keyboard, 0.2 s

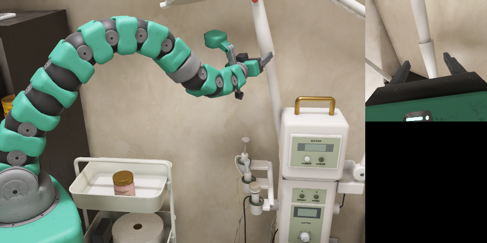R 240 314 1249, 59 -16 79, -77 19 61, 85. Camera 1014, -2 40 92, 100 5 0

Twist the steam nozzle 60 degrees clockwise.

> d11 r4 w18 j1
